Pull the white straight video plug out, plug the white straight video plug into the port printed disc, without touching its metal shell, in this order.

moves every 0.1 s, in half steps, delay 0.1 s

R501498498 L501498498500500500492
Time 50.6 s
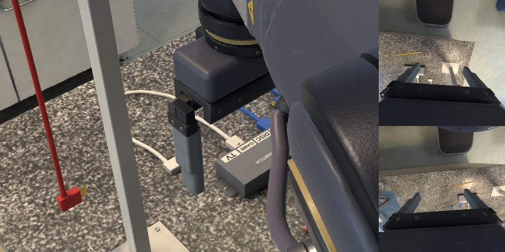C541 R577592400500600500421500439110e642530356 L505601356500600500421500439110e516531279

L501506512
L501516537500500500479
L502528564
L503536584502500501470
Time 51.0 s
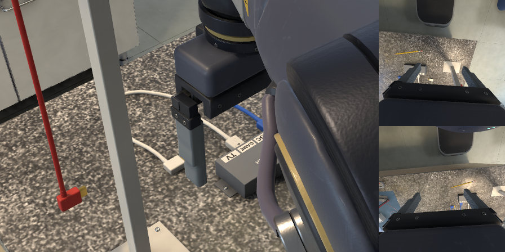C541 R577592400500600500421500439110e642530356 L505604363500600500421500439090e515532287

L502542593
L502546595502500501486
L502548595
L502550595502502501486
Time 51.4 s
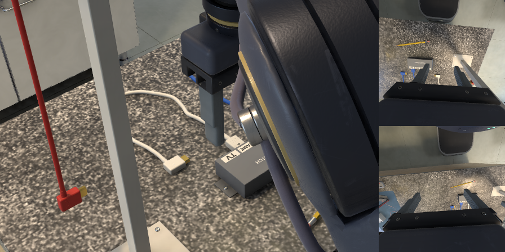C541 R577592400500600500421500439110e642530355 L505614383499600500421500439062e514539306

L501552591
L501556589502500501488
L502558584502500501500
L501562582
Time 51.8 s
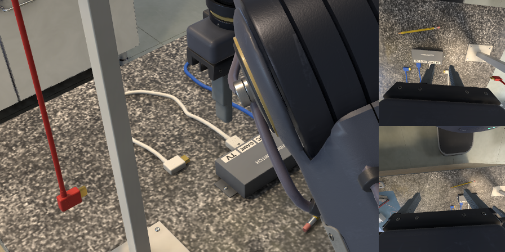C541 R577592400500600500421500439110e642530355 L506627404499600501420500440036e515551324

L501568574504500501500
L499570560
L499564542502500501500
L500554523
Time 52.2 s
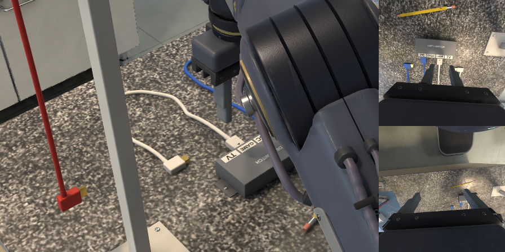C541 R577592400500600500421500439110e642530355 L506641416498600502420500440036e517566337

L500534508502500501500
hold
hold
hold
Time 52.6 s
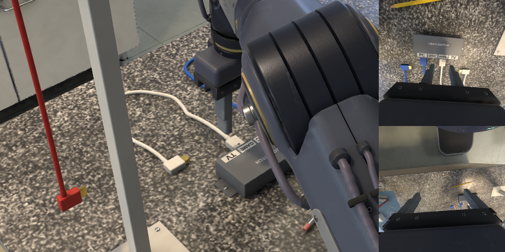C541 R578592400500600500421500439110e642530355 L506644416498600503420500440036e517568339

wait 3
L499498496
hold
hold
L501498496
hold
L499502498
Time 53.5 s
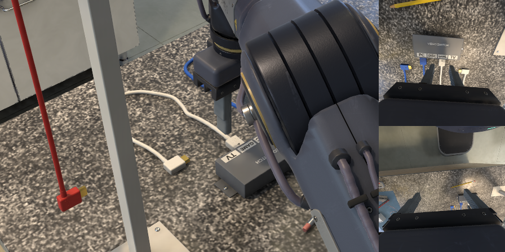C541 R577592400500600500421500439110e642530355 L506644416498600503420500440036e517567338

L495518503
L491538506500498500500
L493550506
L497546503
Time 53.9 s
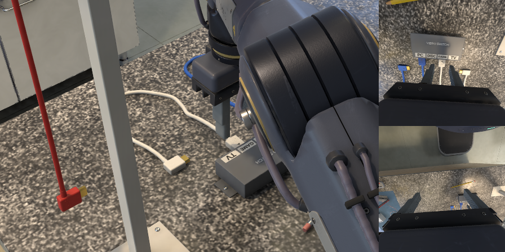C541 R577592400500600500421500439110e642530355 L505650417498600502421500439036e516572341

L499534498
L501522498
L501510498
hold
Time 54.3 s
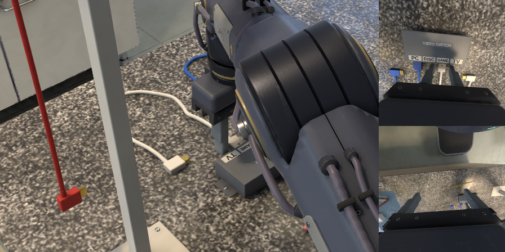C541 R577592400500600500421500439110e642530355 L505657417498600502421500439036e516574342

L499498498500500500464
hold
hold
hold
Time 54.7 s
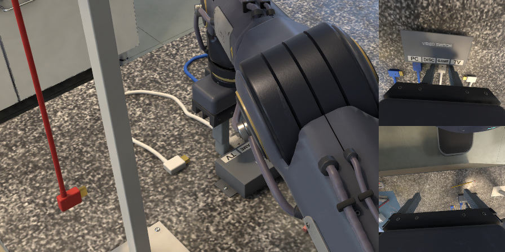C541 R577592400500600500421500439110e642530355 L505657418498600502421500439020e516574342

hold
hold
L495498503502500501500
L490498511505500503500
R499500498 L484498519
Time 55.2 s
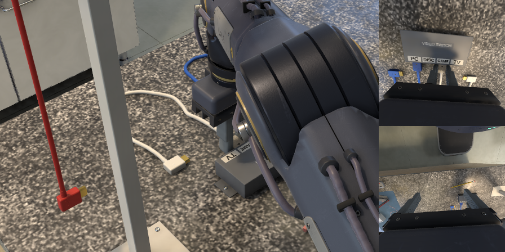C541 R578592399500600500421500439110e642530355 L505657418498600502420500439019e516575342

L480498526
L494498524500500500500
L513500517498500499500
L525498518
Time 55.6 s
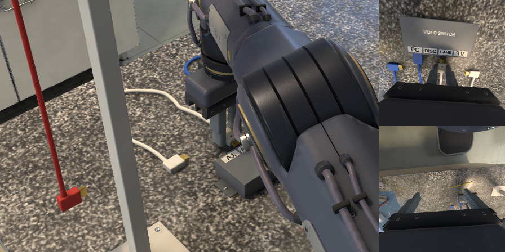C541 R577592400500600500421500439110e642530355 L504657423498600503421500439019e517581345

L527498518
L520498511
L509498504
hold
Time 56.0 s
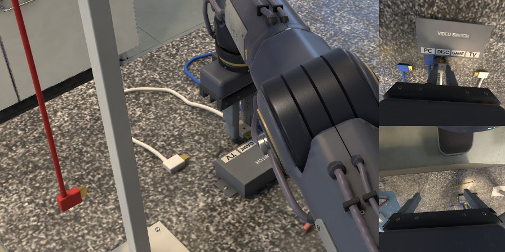C541 R577592400500600500421500439110e642530355 L508657426497600503421500439019e520584348

hold
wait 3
L504500491
L509500487
L509498487
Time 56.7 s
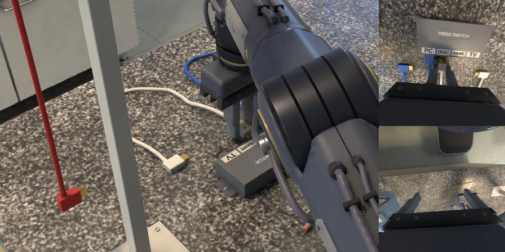C541 R577592400500600500421500439110e642530355 L508657425498600503421500439019e520582347

L508496490
L506498490
L508498490
L509498485498500499500
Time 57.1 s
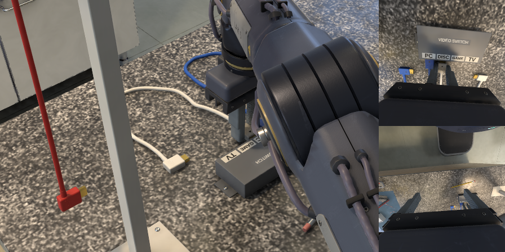C541 R577592400500600500421500439110e642530355 L510657424497600503421500439019e520579346

L511498480497500497500
L513498480495500497500
L517498477495502495500
hold
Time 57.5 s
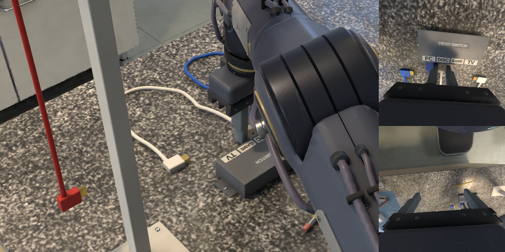C541 R577592400500600499421500439110e642530355 L511657422498600503421500439019e520577345

hold
L507498488496500499500
L502498493498500501500
L499498496
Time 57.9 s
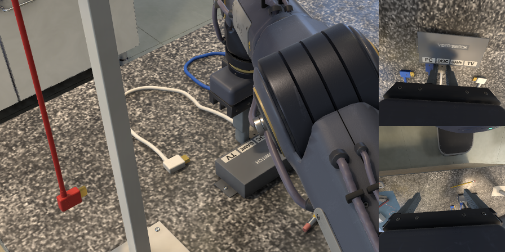C541 R577592400500600500421500439110e643530355 L511657422498600503421500439019e520577344

L496498499500500500500
L496498499
hold
hold
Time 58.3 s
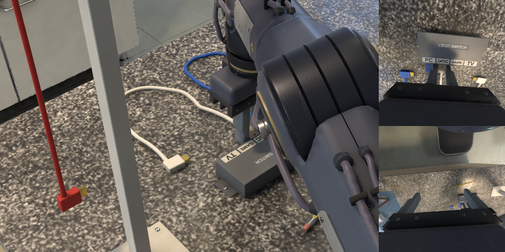C541 R578592400500600500421500439110e642530355 L511657422498600503421500439019e520578345

L496498499501500502510
L496498499501500502504
hold
hold
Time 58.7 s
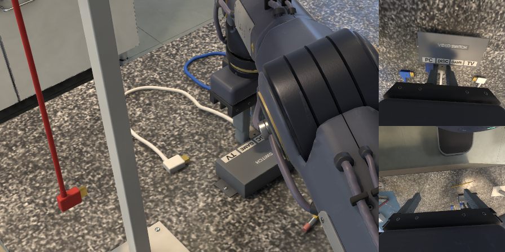C541 R577592400500600500421500439110e642530355 L510657422497600502421499439028e520578345

L501492502502500499500
L499480498
L501464498
L501448498
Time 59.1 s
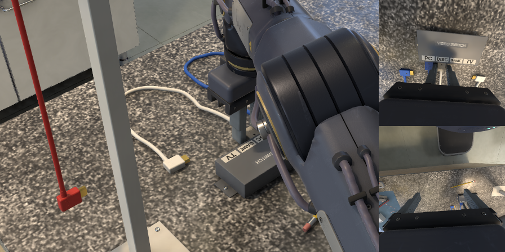C541 R577592400500600500421500439110e642530355 L510654422497600503421500439023e520576345

L502434491500500500527
L502422483
L505418474499500498540
L509422464499500498540
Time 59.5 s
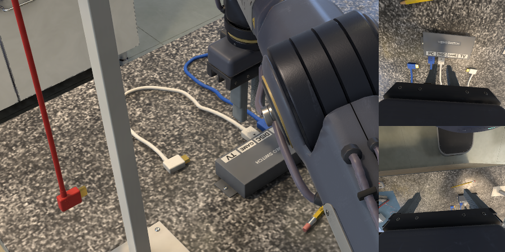C541 R577592400500600500421500439110e642530355 L511638420498600503421500439040e521568341

L509440464500500500540
L506458469500500500540
L503476479500500500540
L501488489500500500527
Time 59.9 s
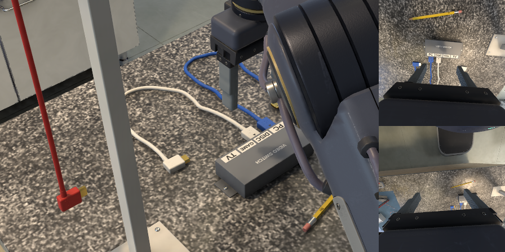C541 R577592400500600500421500439110e642530355 L512629414498600503421500439090e520560334

hold
hold
hold
hold
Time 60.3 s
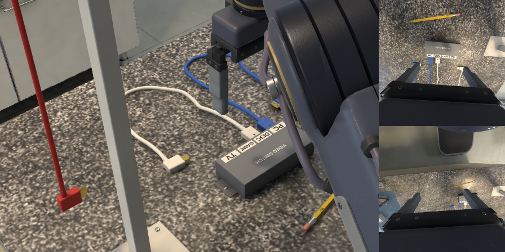C541 R577592400500600500421500439110e642530355 L512629414498600503421500439110e521560334

hold
hold
hold
hold
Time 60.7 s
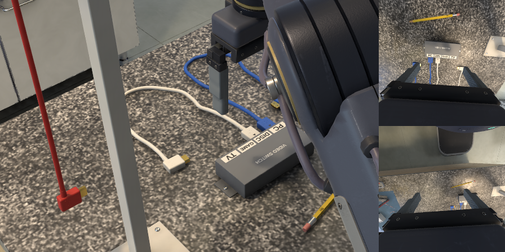C541 R577592400500600500421500439110e642530355 L512629414498600503421500439110e521560334

hold
hold
hold
hold
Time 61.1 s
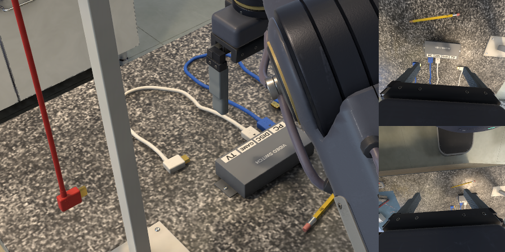C541 R577592400500600500421500439110e642530355 L512629414498600503421500439110e521560334

done
